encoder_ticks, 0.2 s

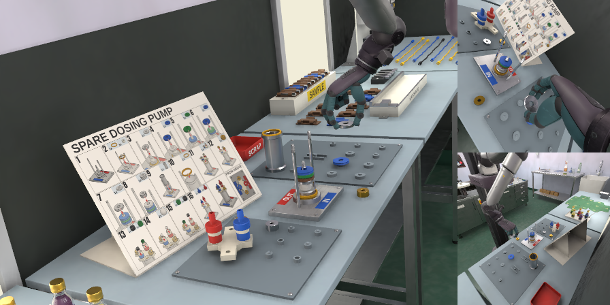R joints -1 84 -41 108 -50 -71 28, 433 -156 954, 2 -3 -100, 90 43 0, 35, tips 16 22 124, 24 71 125, 6 72 125, -10 42 56, -22 42 51. Torso joints 972. Base. Camera -12 1119 1369, 50 -80 -32, -86 -49 -13
2036,3003,1585,3276,1477,1241,2370,35,16,22,124,24,71,125,6,72,125,-10,42,56,-22,42,51,972,0,0,2048

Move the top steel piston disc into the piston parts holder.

2126,3084,1598,3201,1520,1246,2373,20,17,32,122,23,66,124,6,68,123,-11,42,57,-22,42,51,970,0,0,2048
